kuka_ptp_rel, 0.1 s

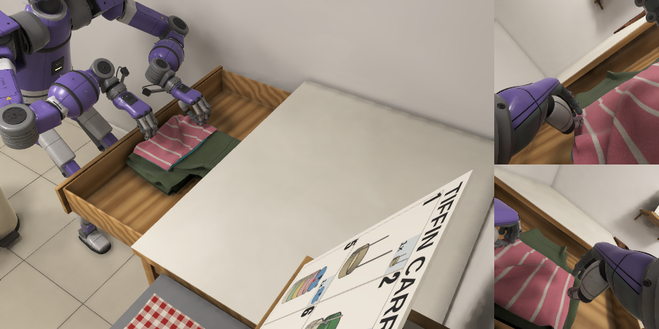R joints 104 34 -87 130 26 -96 90, 485 -38 843, 18 0 -98, 98 0 18, 25, tips 15 27 124, 21 67 125, 4 67 126, -13 67 122. L joints 64 49 -60 125 -7 -70 73, 532 149 778, 42 0 -91, -91 0 -42, 4, tips 16 -40 122, 21 -57 124, 4 -60 124, -13 -60 122. Torso joints 328. Base. Camera 1400 -783 1744, -43 59 -68, 83 56 -3

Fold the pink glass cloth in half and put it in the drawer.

R: GRIP(25.1)
L: PTP_REL {A1 0.07, A2 -0.24, A3 -0.01, A4 -0.44, A5 -0.02, A6 0.21, A7 -0.06}
L: GRIP(0.0)
L: SET_thumb({thumb_x -0.8, thumb_y 6.5, thumb_z 2.0})
L: SET_index({index_x 0.0, index_y -3.6, index_z 1.0})
L: SET_middle({middle_x 0.0, middle_y -1.1, middle_z 0.6})
